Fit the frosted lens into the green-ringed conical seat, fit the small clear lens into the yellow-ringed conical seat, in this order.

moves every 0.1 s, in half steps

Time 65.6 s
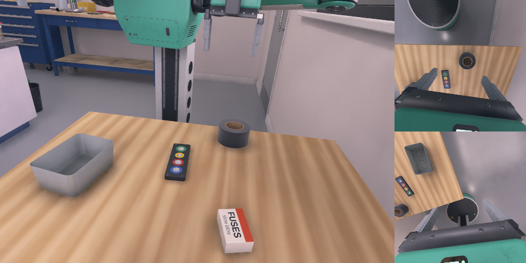C528 R410512412500600500404500529110e341470472 L526531411501600500596500471110e606489455

R499498504 L498498502500500500484
L494500499500496500500
L485504495500490500471
R498498502 L470512485500478500500
L452520474500464500483
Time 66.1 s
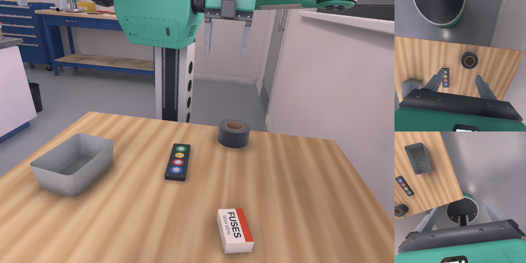C528 R410512412500600500404500529110e341470472 L521533408500600501599500484067e604488452

L433528462500452498500
L419536454498442498484
L409542448498434500500e422492422
L408542446500432500484e415492425
L406542445500430500500
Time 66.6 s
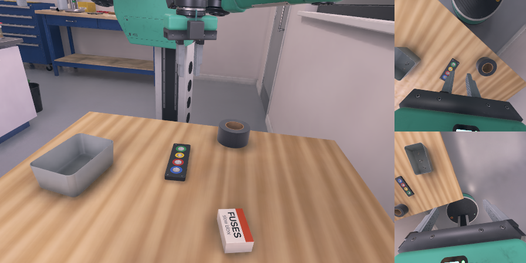C528 R410512412500600500404500529110e341470472 L498544394502600502591498541028e585486432

L404542445498430500500
L405542447498430500500
L406540445500430500500
L406542445500430502500e399514452
L406542445498430502500
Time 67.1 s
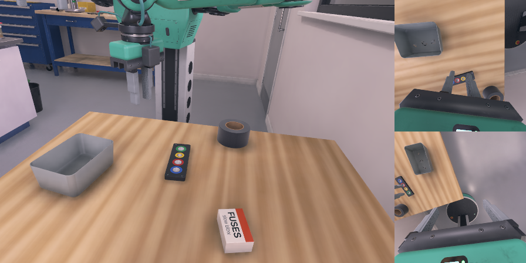C528 R410512412500600500404500529110e341470472 L473556379501600503546497589028e559489417

L408542446498430500500
L408542446500430500500
L415538449500436502500
L430532458500446502500
L445528468498458500500e424520491
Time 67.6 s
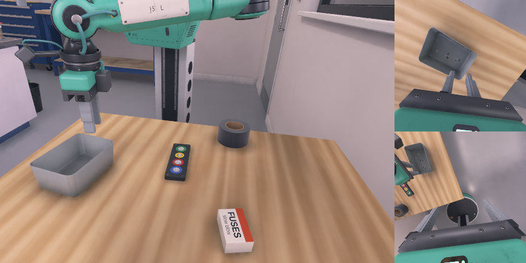C528 R410512412500600500404500529110e341469472 L450567365500600504490496599028e532497410

L461528477498470500500e438514496
L476524486498480502500e458516497
L489516494498490502500
hold
L500500502500500500500
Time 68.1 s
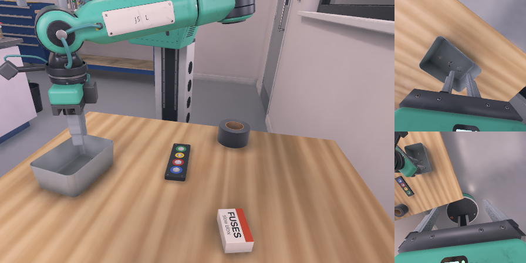C528 R410512412500600500404500529110e341469473 L445572362499600503477497597028e523499410

hold
hold
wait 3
L502496502
L504494503
hold
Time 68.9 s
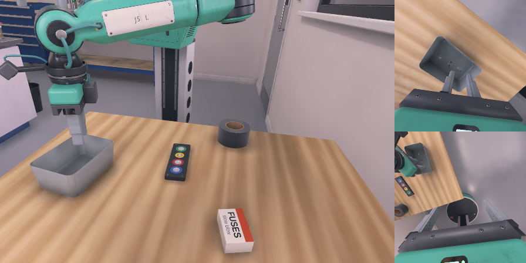C528 R410512412500600500404500529110e341470472 L446572362499600504478496597028e523499410

hold
L499500504
L501506504
L504516503
L506530503
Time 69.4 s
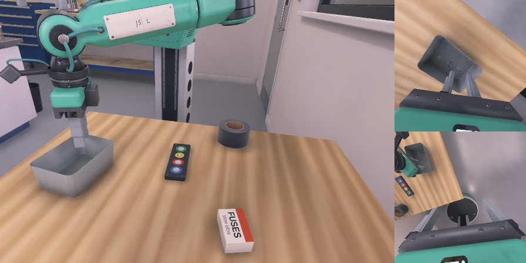C528 R410512412500600500404500529110e341470472 L446574363499600504478496597028e524500410

L504542503
L502546502
L501542504
L501532504
L502524502
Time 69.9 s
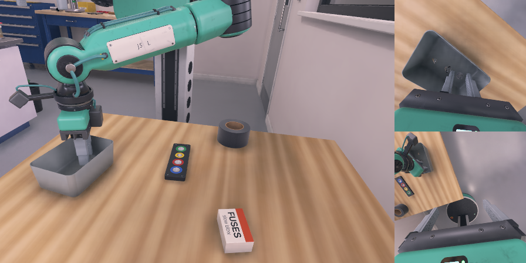C528 R410512412500600500404500529110e341470472 L446585363499600504478496597028e523506410

L500514502
L499508504
L502502502
L502500502
hold
hold
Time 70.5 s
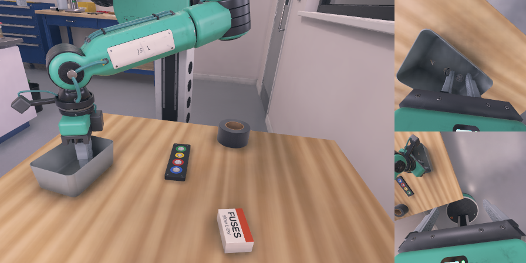C528 R410512412500600500404500529110e341470472 L446588363499600504478496597028e522508410

hold
L498498500
L496498499500498500497
hold
L500496502500500500497
hold
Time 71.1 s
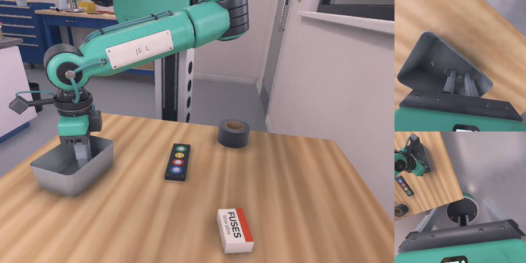C528 R410512412500600500404500529110e341470472 L446588363499600504477496597023e521508410

L500498502500500500497
hold
L502498502500500500497
hold
hold
hold
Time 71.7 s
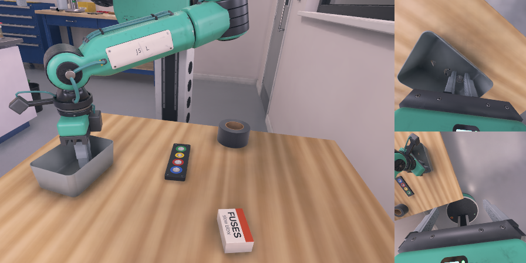C528 R410512412500600500404500529110e341470472 L446587363499600504477496597020e521508410

L500488502e496492501
L500476502498502502500e498488498
L506458503498504502500e509482497
L515446507499506506500e529476499
R502498502 L533430512498516514500e568468503
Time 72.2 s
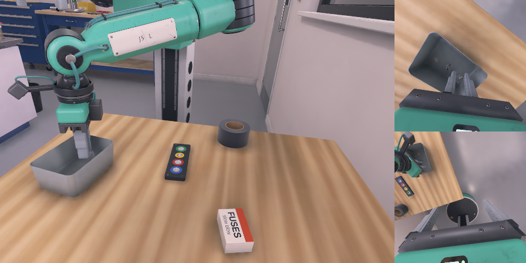C528 R410512412500600500404500529110e341470473 L447579363497600503480497598020e526503410

L555430523496530524500e606478510
L579440534496544534500e644496526
L599456541499556544500e661514544
L610478547506562550500
L613496550512564549500
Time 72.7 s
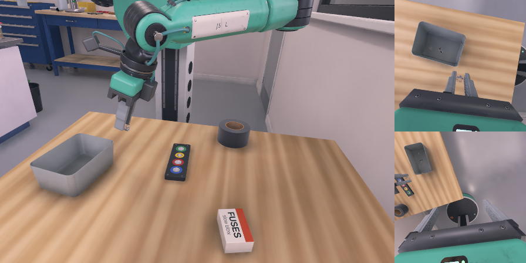C528 R410512412500600500404500529110e341470473 L469566372466594510524498597020e564503419

L609518551516562547500
L601538550519558544500
L584552541521550534500
L567558534518540525500
L543550523513528516500
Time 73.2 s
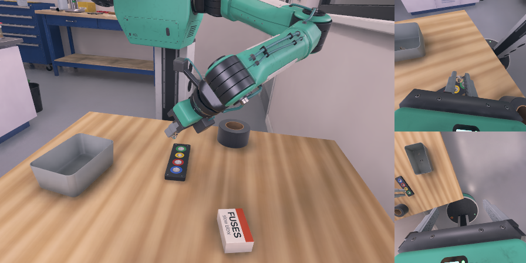C528 R411512412500600500404500529110e341470472 L494576383449573546567501574020e579517429

R497498504 L526538517509516510500e487518496
L512522510505508505500e487510494
L503512505
L498506502500500498500
hold
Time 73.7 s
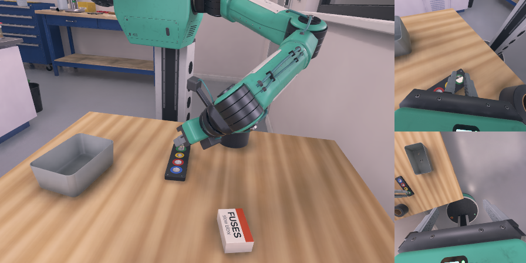C528 R410512412500600500404500529110e341470472 L498583385450568553573500568020e577520429

L500496502
hold
hold
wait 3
L495498503
hold
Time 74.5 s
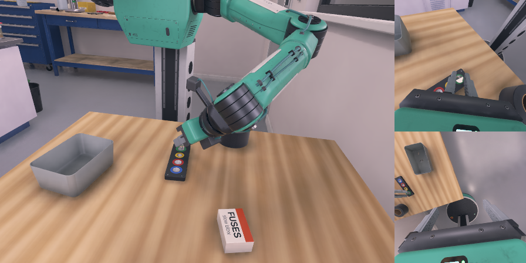C528 R410512412500600500404500529110e341470472 L497583385450568553573500569020e577520429

L498498502
hold
hold
L499500504
L497502506
L497504506
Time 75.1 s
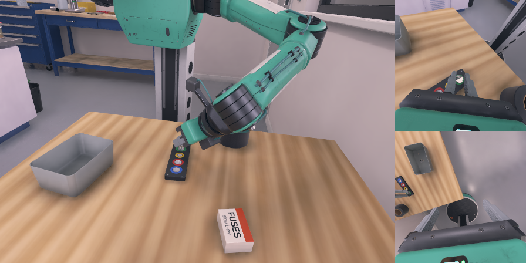C528 R410512412500600500404500529110e341470472 L497583385450568553573500568020e577520429

L497508504
L499508504
L499506504
hold
L498500502
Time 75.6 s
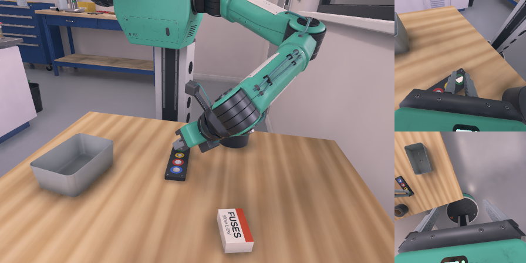C528 R410512412500600500404500529110e341470472 L497585385450568553573500569020e577521429

hold
L500500502500500500508
hold
hold
hold
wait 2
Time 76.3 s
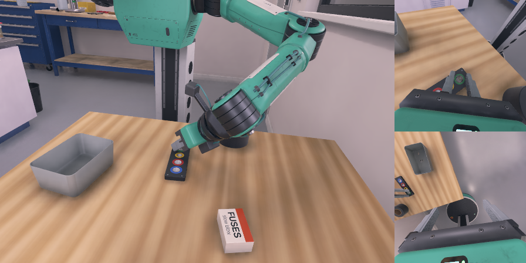C528 R410512412500600500404500529110e341470472 L497586385450568553573500569028e577522429

L499488504
L498476502500502500497
L494460499498510498500
L489450494496522497500
L480452488493538495500
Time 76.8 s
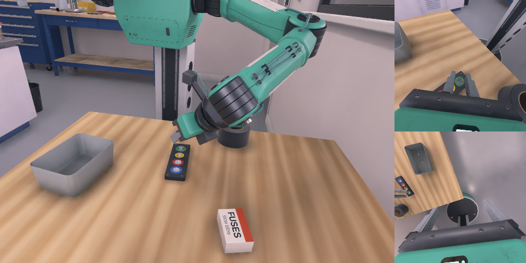C528 R410512412500600500404500529110e341470472 L496578384455569556578500562025e575519427

L470460485491552492500
L465474480487566492500e392476443
L462486475485576493500e376474444
L458492473483582495497
L460494475480582497500
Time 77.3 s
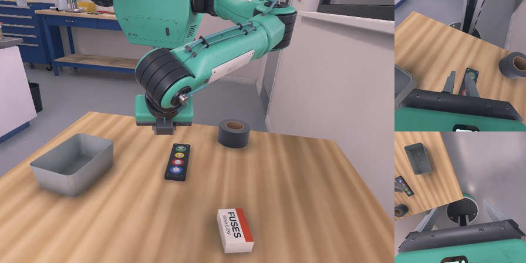C528 R410512412500600500404500529110e341470472 L487572377497578562600500504022e548513414

L460494475480582499500e398472477
L462494473481580503500e408458480
L462494473483580505500e427460490
L462496471483580507500
L462496471484580509500
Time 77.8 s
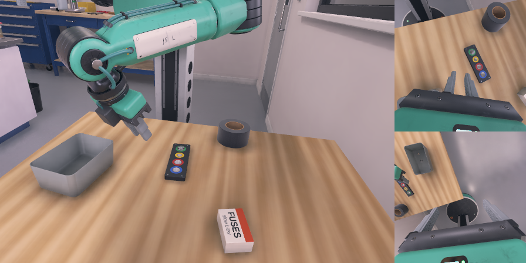C528 R410512412500600500404500529110e341470473 L476571370533587535575498434022e527504410

L462494471486582512500
L464496474489580514500e484480499
L464494474491578515500
L462494471493580517500
L462496473497580518500
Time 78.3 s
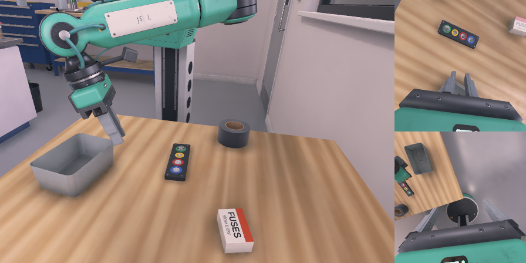C528 R410512412500600500404500529110e341469473 L466571361534594500508497400022e525499410

L462496471499578518500
L462494471501580516500
L464494474503580517500
L464494474508580515500
L462496471510580514500
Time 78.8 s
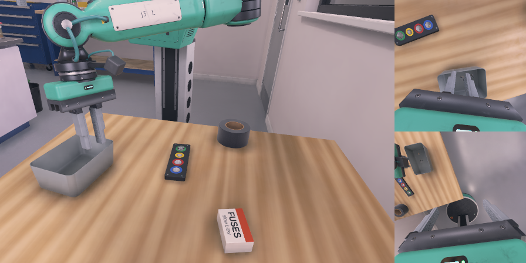C528 R410512412500600500404500529110e341469473 L455570353511598486438496422022e527501410

L462496473510578514500
L466496476510572512500
L473496479509562508500
L478504486507548505500e459510501
L485510491506532503500
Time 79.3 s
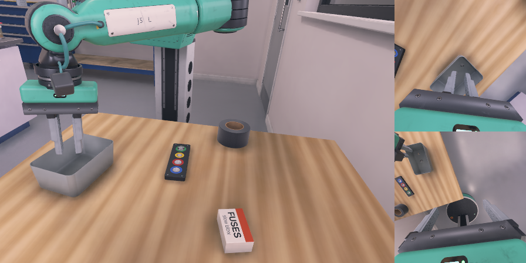C528 R410512412500600500404500529110e341470473 L447570347496600494404494471022e520504410

L491510494504518503500
L496508499502508500500
L500504502
L502500502498500500500
hold
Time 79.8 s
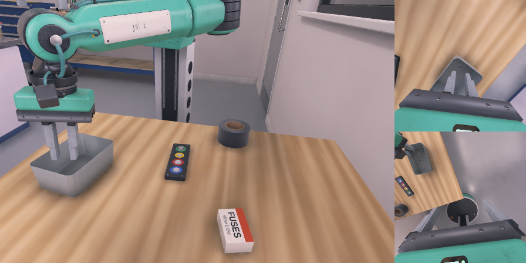C528 R410512412500600500404500529110e341470473 L445572346495600496402494480022e517506410

hold
hold
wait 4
L504506503
L504516501
L502532500502500500500
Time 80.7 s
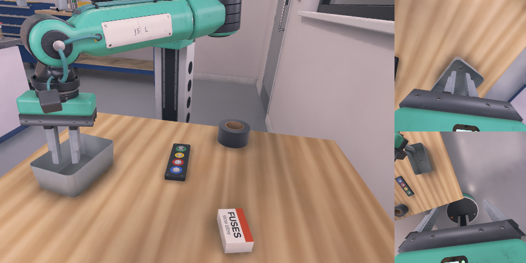C528 R410512412500600500404500529110e341470473 L446575345495600496402494480022e517507410

L500544502
L500546502
L500540500
L498534502
L500524502
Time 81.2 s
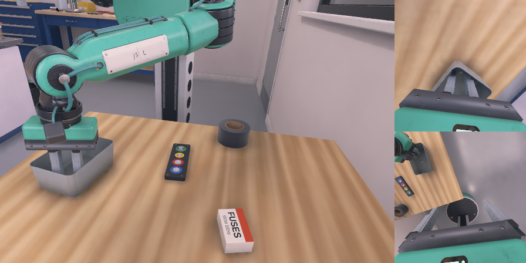C528 R410512412500600500404500529110e341470473 L445586345495600497402494480022e513513411

L500516502
L500508502
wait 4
L502498502
hold
hold
hold
